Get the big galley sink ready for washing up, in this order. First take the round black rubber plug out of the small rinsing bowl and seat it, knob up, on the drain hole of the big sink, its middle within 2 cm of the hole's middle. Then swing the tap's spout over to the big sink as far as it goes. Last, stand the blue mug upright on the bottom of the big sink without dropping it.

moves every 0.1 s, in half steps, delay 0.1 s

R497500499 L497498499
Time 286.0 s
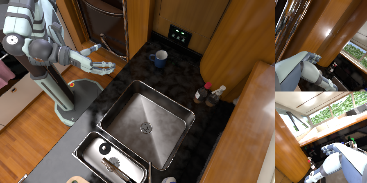C563 R475619351580528553553505416081t513490603i518589604m503590605r489590602e405595404 L465643476534510407406495465080t513510603i518411604m503411605r489410602e379642564

R495510491498500501500t500503501i500497501m500496500r500496500
R491524482494498506500t500507501i500493501m500493500r500493500e485492476
R485544467490496511500t500510501i500490501m500490500r500490500e484490458
R480562456487494513500t500511500i500490500m500489500r500490500e499494444
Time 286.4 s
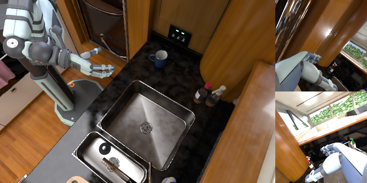C563 R475623349579531553554505416077t513494604i518583606m503585605r490584602e404594402 L465643477534510407406495465080t513510603i518411604m503411605r489410602e379642565

R477578446483494515500t500502500i500501500m500499500r500495500e514500435
R477586444481492519500t500514501i500493501m500496500r500495500e519504432 L500500496
R476588442479492520500t500502500i500498500m500498500r500499500e523508430
R475586443479492520500t500503500m500495500r500497500
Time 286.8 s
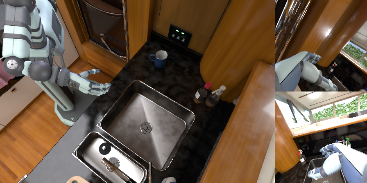C563 R470640338571547552558501419059t513505605i518576606m503578605r490576602e406594389 L465643476534510407406495465080t513510603i518411604m503411605r489410602e379642564

R473586444479492520500t500498499i500500499
R476586445481492519500t500508500i500497500m500497500 L496498500
R476586445481492519500t501525497i500487500m500493499
R476588445479492520500t500500499i500499500m500499500
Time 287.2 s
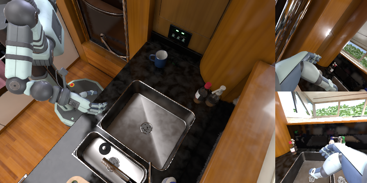C563 R465659326561563548563498422052t513509605i518573606m503573605r490574602e410597374 L465643476534510407406495465080t513510603i518411604m503411605r489410602e380642564

R476588445479492520500t500491500e534532440
R476588445479492520500m500503500
R477586446479492520500
R477586446479492520500m500501500
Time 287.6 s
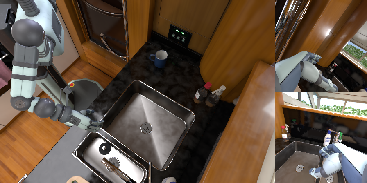C563 R460678314548578541568497427054t513506605i518573606m503573605r490574602e416603361 L465643476534510407406495465080t513510603i518411604m503411605r489410602e379641564

R477586446478492518500e531548451
R475588447480494517500e536556452
R477590451481494519500
R479592454479492520500
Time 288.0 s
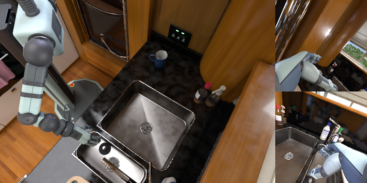C563 R455698302534589531573496431056t513505605i518573605m503574605r490574602e422614349 L465643476534510407406495465080t513510603i518411604m503411605r489410602e379642564

R483594461478492521500
R487598471478492521500
R491602482476492522500
R496604493476490522500e527548486
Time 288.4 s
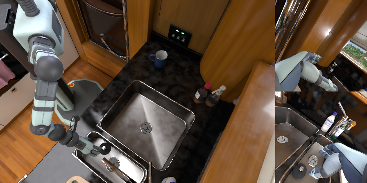C563 R451719294518597518578497437056t513505605i518573605m503574605r490574602e427625342 L465643476534510407406495465080t513510603i518411604m503411605r489410602e379642564

R498598501478492521500
R499584503481492519500
R498564504485494514500
R499544503489496509500
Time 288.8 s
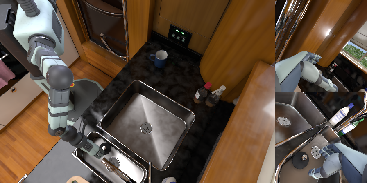C563 R451739293503600504582500442056t513505605i518573605m503574605r490574602e433635339 L465643476534510407406495465080t513510603i518411604m503411605r489410602e379642564

R499524503
R499506503497500502500
hold
R498496501500500500500
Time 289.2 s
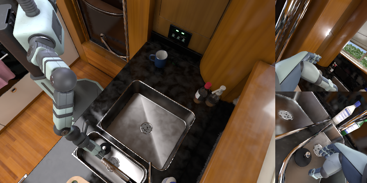C563 R451743294500600500582500443056t513505605i518573605m503574605r490574602e435639339 L465643476534510407406495465080t513510603i518411604m503411605r489410602e379642564

R498498501
hold
hold
hold
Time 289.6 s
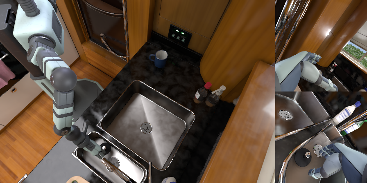C563 R451743294500600500582500443056t513505605i518573605m503574605r490574602e435639339 L465643476534510407406495465080t513510603i518411604m503411605r489410602e379642564

R495496503
hold
hold
hold
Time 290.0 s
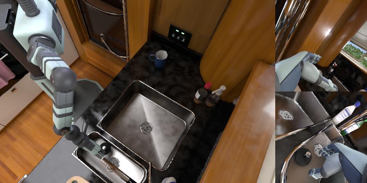C563 R451743294500600500582500443056t513505605i518573605m503574605r490574602e435639339 L465643476534510407406495465080t513510603i518411604m503411605r489410602e379642564

R506504506t500501500i500499500m500498500r500498500
R513508513t500504500i500496500m500495500r500495500
R520514518
R523520523t500504500i500496500m500495500r500495500
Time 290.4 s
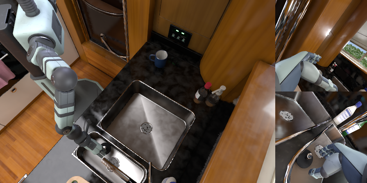C563 R453744295500600500582500443051t513507605i518571605m503571605r490571602e435639340 L465643476534510407406495465080t513510603i518411604m503411605r489410602e379642564

R519526519t500504500i500495500m500495500r500495500
R511528514t500504500m500495500r500495500
R504524507t500504500i500495500m500495500r500495500
R502518503t500504500i500495500m500495500r500495500
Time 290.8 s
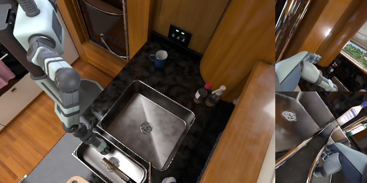C563 R457750299500600500582500443041t513511605i518566606m503565605r490565602e437642340 L465643476534510407406495465080t513510603i518411604m503411605r489410602e379642564

Rt500504500i500495500m500495500r500495500
Rt500504500i500494500m500495500r500495500
R498498501t500505500i500494500m500495500r500495500
Rt500505500i500494500m500495500r500495500
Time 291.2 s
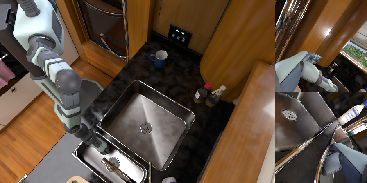C563 R457752299500600500582500443031t513516605i518559606m503559605r490559602e437643340 L465643476534510407406495465080t513510603i518411604m503411605r489410602e379642564

Rt500505500i500494500m500495500r500495500
Rt500505500i500494500m500495500r500495500
Rt500506500i500494500m500495500r500495500
Rt499506500i500494500m500495500r500495500
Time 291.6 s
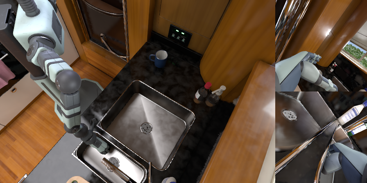C563 R457752299500600500582500443018t513522605i518552606m503553606r490553602e437643340 L465643476534510407406495465080t513510603i518411604m503411605r489410602e379642564

Rt499501500i500494500m500500499r500495500
Rt500506499i500497499m500498499r500494500
Rt501511496i500495497m500497498
hold
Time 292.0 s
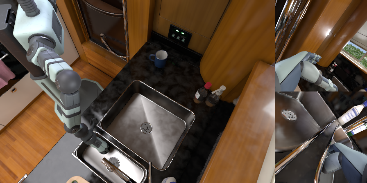C563 R457752299500600500582500443015t513523605i518549606m503552605r490547602e437643340 L465643476534510407406495465080t513510603i518411604m503411605r489410602e379642564

Rt501512497i499494498m500495499r500498500
Rt500510498m500494499r500498500
R497496499
R493482493i500494498
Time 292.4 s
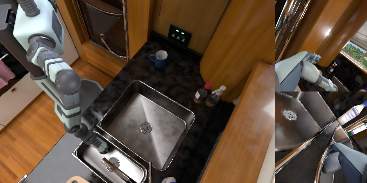C563 R457752299500600500582500443013t513525605i517549605m503552606r490544602e437643340 L465643476534510407406495465080t513510603i518411604m503411605r489410602e379642564

R491464485
R489438481
R491418482
R497404488
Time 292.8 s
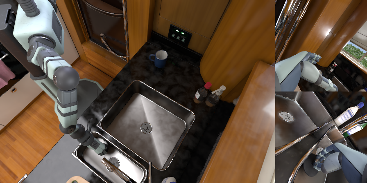C563 R455743295500600500582500443013t513525605i518548605m503551606r490543602e437639341 L465643476534510407406495465080t513510603i518411604m503411605r489410602e379642564

R505398497
R522402517t501512496i499494498
R540416539t501513496m501495497
R554438558t501514496i499493498
